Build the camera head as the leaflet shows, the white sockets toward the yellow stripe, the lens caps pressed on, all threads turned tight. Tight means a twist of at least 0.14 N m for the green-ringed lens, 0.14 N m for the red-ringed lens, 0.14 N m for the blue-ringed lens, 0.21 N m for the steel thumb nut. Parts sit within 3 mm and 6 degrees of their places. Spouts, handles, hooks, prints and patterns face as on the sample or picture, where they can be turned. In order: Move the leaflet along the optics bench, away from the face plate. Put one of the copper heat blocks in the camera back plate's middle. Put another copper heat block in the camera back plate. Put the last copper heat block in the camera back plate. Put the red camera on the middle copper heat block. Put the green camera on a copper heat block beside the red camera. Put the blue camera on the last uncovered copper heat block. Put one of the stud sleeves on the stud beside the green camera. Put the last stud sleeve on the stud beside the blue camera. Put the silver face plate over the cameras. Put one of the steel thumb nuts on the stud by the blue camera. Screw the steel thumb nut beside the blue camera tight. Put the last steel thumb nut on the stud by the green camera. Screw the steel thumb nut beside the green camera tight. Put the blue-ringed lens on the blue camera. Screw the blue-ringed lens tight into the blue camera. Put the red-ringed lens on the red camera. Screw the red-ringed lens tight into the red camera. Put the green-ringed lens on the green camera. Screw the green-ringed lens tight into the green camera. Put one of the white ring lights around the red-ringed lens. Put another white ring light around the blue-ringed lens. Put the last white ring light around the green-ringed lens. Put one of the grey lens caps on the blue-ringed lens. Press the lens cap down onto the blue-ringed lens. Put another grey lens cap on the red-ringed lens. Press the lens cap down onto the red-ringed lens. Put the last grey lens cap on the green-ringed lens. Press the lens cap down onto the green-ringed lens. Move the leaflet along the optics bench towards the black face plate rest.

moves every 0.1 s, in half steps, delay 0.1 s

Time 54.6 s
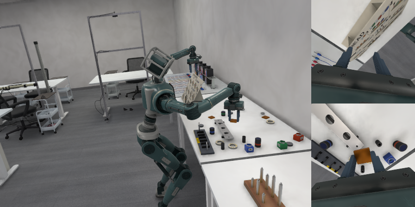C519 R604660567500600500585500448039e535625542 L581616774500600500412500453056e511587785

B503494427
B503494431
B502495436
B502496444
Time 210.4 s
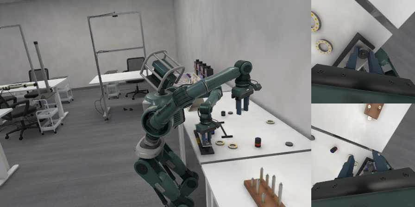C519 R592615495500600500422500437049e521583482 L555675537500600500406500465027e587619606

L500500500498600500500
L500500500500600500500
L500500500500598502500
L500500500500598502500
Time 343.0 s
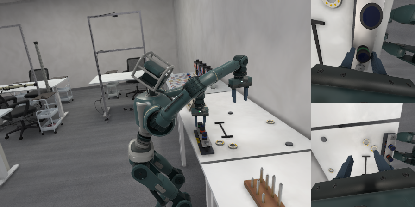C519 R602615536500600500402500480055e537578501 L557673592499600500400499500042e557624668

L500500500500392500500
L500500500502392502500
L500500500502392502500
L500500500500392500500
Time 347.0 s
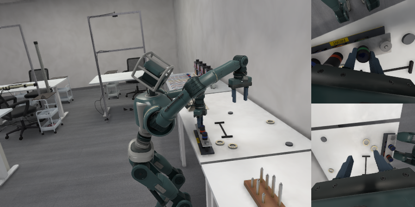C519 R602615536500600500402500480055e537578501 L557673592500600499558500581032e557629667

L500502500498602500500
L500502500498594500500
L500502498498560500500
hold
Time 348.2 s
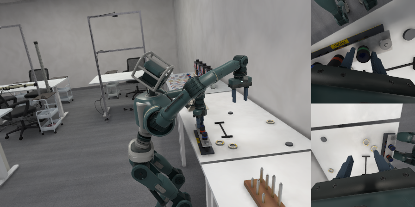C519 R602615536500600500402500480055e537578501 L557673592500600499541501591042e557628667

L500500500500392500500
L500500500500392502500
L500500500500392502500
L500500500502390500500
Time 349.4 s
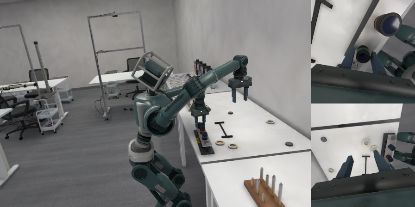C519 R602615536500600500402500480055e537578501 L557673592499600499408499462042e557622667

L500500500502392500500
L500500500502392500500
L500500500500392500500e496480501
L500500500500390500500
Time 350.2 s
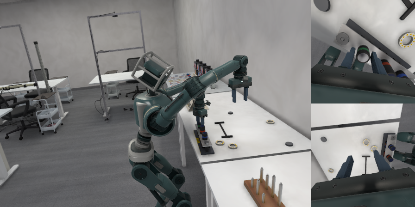C519 R602615536500600500402500480055e537578501 L557673592499600499546500411042e556616668

L500500500500426500500
L500500500500458500486
hold
L500500500500506500500
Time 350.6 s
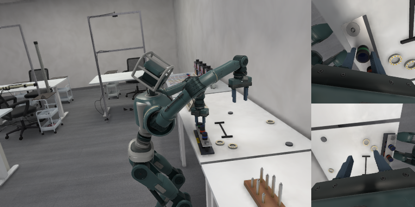C519 R602615536500600500402500480055e537578501 L557673592500600499582500443032e555613668

L500500500500546500500
L500500500500584500500
L500500500500600500500
L500500500498602500500
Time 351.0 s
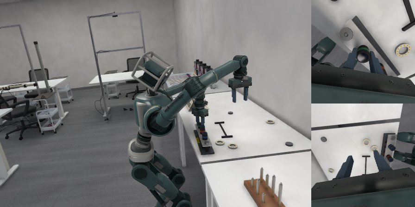C519 R602615536500600500402500480055e537578501 L557673592500600499551500414032e556615668

L500500500498602500500
L500500500498602500500
L500500498498602500500
L500500498498602500500e500504502
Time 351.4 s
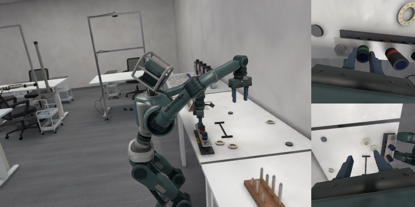C519 R602615536500600500402500480055e537578501 L557673592499600500475500403032e556619668

L500500498498602500500
L500500498498602500500
L500500498496602501500
L500500498496602501500
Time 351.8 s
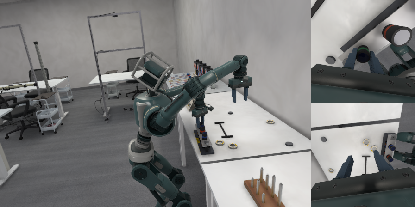C519 R602615536500600500402500480055e537578501 L557673592500600500410500457032e557621667

L500500498498602500500
L500500498498604500500
L500500498498604500500
L498500498498602500500
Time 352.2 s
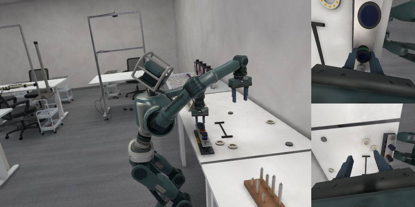C519 R602615536500600500402500480055e537578501 L557673592500600500403500524032e557623667

L498500498498602502500
L500500498498602502500
L500500498498602500500
L500500498498602500500
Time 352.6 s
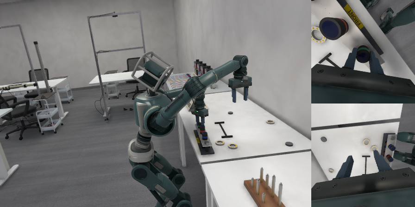C519 R602615536500600500402500480055e537578501 L557673592500600500448500585032e557626667

L500500498498602502500
L500500500498602502500
L500500500498604500500e500504500
L500500500498604500500
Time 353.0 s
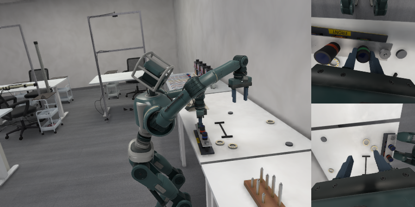C519 R602615536500600500402500480055e537578500 L557673592500600500533500594032e558628667

L500500500498602500500
L500500498498602500500
L500500498498602500500
L500500500498594500500
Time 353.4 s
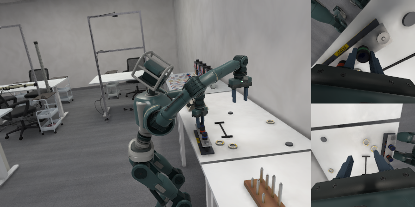C519 R602615536500600500402500480055e537577500 L557673592500600500590500544032e558630667

L500500500498558500500
L500500500498520500500
hold
L500500500500500502500
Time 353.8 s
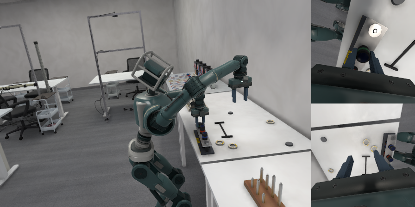C519 R602615536500600500402500480055e537577500 L557673592500600499598500519032e558630667

hold
hold
L500500500500454500510
L500500500500408500500
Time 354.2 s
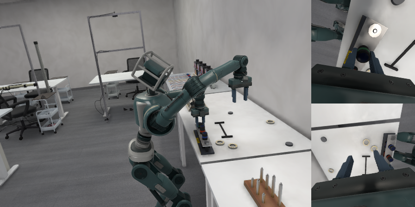C519 R602615536500600500402500480055e537577500 L557673592500600500594500533037e558630667

L500500500500394502500
L498500500500392502500
L500500500500390500500e498486502
L500500500500392500500
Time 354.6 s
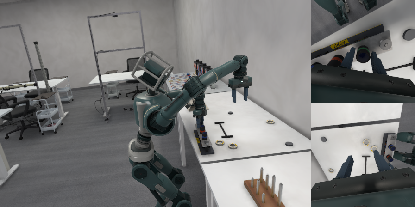C519 R602615536500600500402500480055e537577500 L557673592500600499549501587042e558629667

L500498500500392502500
L500500500500392502500
L500500500502392500500
L500500500502392500500
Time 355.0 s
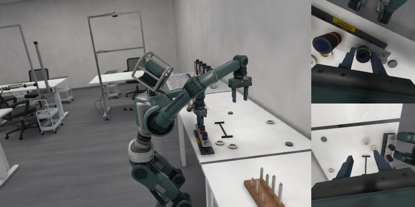C519 R602615536500600500402500480055e537578501 L557673592499600499469501595042e557627667

L500500500500392500500
L500500500500392500500
L500500500500392500500
L500500498500392500500
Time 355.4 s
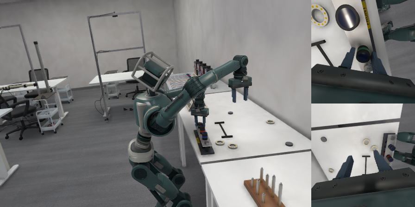C519 R602615536500600500402500480055e537578501 L557673592500600499409500542042e557625668

L500500500502390502500
L500500500502390502500e498482502
L500500500500392500500
L500500500500392500500
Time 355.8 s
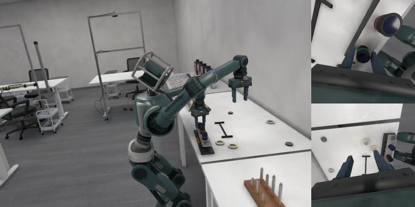C519 R602615536500600500402500480055e537578501 L557673592499600499408499461042e557622667

L500500500502392500500
L500500500502392500500
L500500500500392500500
L500500500500392500500
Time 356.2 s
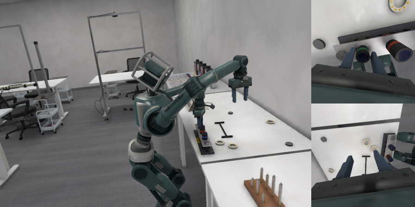C519 R602615535500600500402500480055e537578501 L557673592500600499466499406042e556620668

L500500500500392502500
L500500500500392502500
L500500502502392500500e496478499
L500500500502396500500
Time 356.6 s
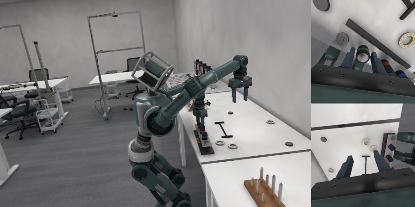C519 R602615536500600500402500480055e537578501 L557673592499600499546499411042e556617668

L500500498500424500500
L500500500500458500486
hold
L500500500500506500500
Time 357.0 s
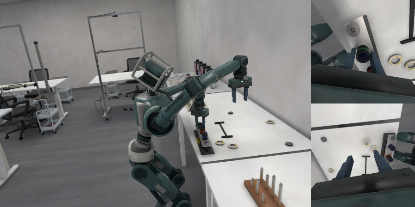C519 R602615536500600500402500480055e537578501 L557673592500600499582499443033e555614668

L500500500500546500500
L500500500500584500500
L500500500500600500500
L500500500498602500500
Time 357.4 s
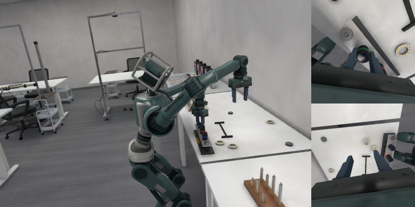C519 R602615536500600500402500480055e537578501 L557673592500600499551500414032e556615668

L500500500498602500500
L500500498498602500500
L500500498498602500500
L500500498498602500500
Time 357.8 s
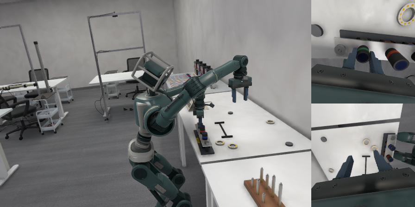C519 R602615536500600500402500480055e537578501 L557673592500600500467500406032e556620668

L500500498498602500500
L500500498498604500500
L500500498498604500500e500506502
L500500498498602500500
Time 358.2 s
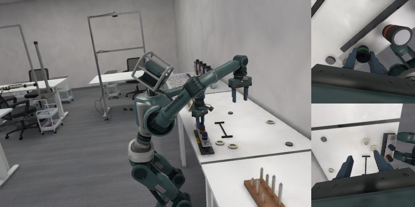C519 R602615536500600500402500480055e537578501 L557673592500600500410500457032e557622667

L500500498498602500500
L500500498496602501500
L500500498498602502500
L500500498498602500500
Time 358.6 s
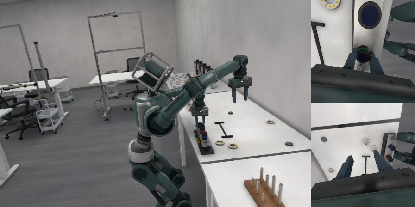C519 R602615536500600500402500480055e537578501 L557673592500600500406500533032e557624667

L498500498498604500500
L500500498498604500500
L500500498498602502500
L500500498498602502500
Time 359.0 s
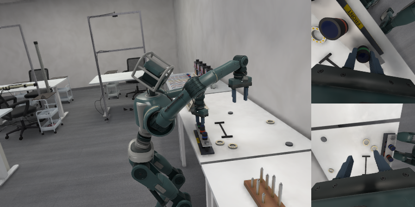C519 R602615536500600500402500480055e537578501 L557673592500600500456500590032e557627667

L500500498498602500500
L500500498498602500500e500500500
L500500498498602500500
L500500498498602500500
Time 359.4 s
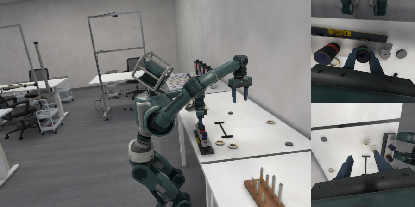C519 R602615536500600500402500480055e537578501 L557673592500600500532500595032e557628667

L500500498498604500500
L500500498498604500500
L500500498498602500500
L500500498498594500500
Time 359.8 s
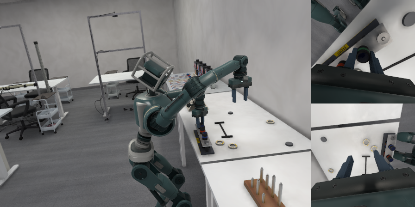C519 R602615536500600500402500480055e537578501 L557673592500600500585500552032e558629667

L500500498498558500500
L500500498498520502500
L500500498498504502500
hold
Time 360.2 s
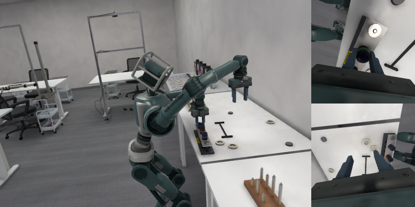C519 R602615536500600500402500480055e537578501 L557673592500600500598500519032e558630667

L500500500498492500510
L500500500498452500500
L500500500500412502500
L498500500500394502500
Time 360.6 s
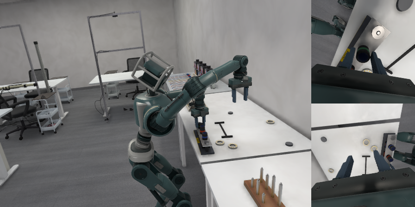C519 R602615536500600500402500480055e537578501 L557673592500600499586501551042e558630667

L500500500500392500500
L500500502500392500500
L500500500500392502500
L500500500502392502500e500486498
